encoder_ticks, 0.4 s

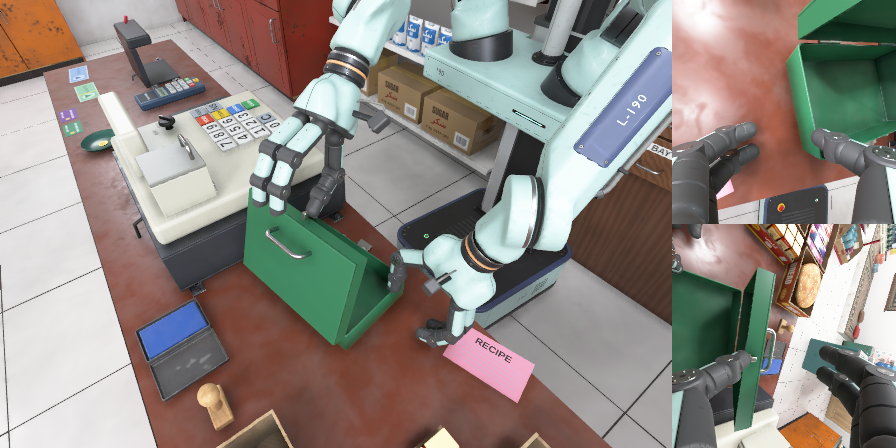R joints -43 67 -21 56 -16 29 8, 825 227 264, 64 29 -71, 64 29 71, 89, tips 0 -56 176, 15 55 178, -15 55 178. L joints 20 46 -3 90 6 33 55, 693 356 48, 30 -30 -90, 12 -93 35, 67, tips 0 46 172, 15 -43 174, -15 -44 173. Torso joints 542. Camera 958 610 625, -31 -62 -72, -86 50 -5
1563,2811,1808,2688,1862,2378,2137,89,0,-56,176,15,55,178,-15,55,178,2272,2570,2014,3066,2122,2423,2672,67,0,46,172,15,-43,174,-15,-44,173,542

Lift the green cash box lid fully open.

1562,2810,1807,2695,1864,2369,2141,81,0,-51,177,15,50,178,-15,50,178,2268,2573,2009,3066,2120,2420,2676,65,0,45,172,15,-43,174,-15,-44,173,541
